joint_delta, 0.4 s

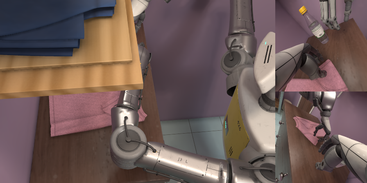R joints 51 117 -38 119 136 -51 -35, 492 -434 284, 14 3 -99, 62 78 11, 38, tips 14 24 134, 25 77 135, 6 78 135, -11 79 132. L joints 96 11 -65 90 66 -72 50, 568 -281 228, 0 0 -100, -63 78 0, 35, tips 14 -25 134, 25 -76 136, 6 -77 135, -11 -77 131. Torso joints 591. Base. Camera 429 588 1150, 2 -63 -77, -100 -5 1

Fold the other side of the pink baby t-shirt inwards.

R500501500500501499499501t500500500i500500500m500500500r500500500 L493497494500493504502501t500500500i500500500m500499500r500500500 B500500500
